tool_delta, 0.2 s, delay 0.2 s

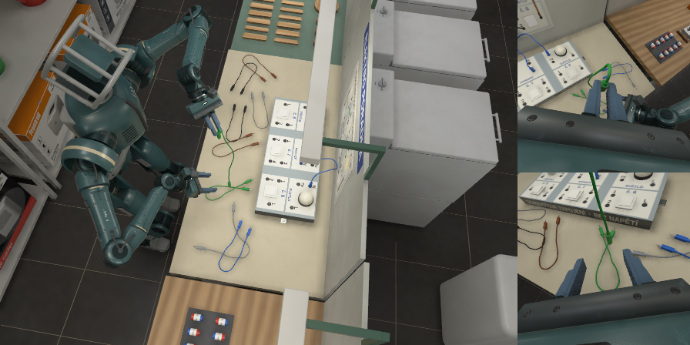R -148 1435 711, 73 60 31, 39 0 -92, 60. L -109 1154 770, 43 70 -58, -80 0 -60, 11. Base. Camera 1572, 3 88 47, 100 -3 0

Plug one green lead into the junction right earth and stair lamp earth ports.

R500511544500486500480 L500500500500500500489 B500500500
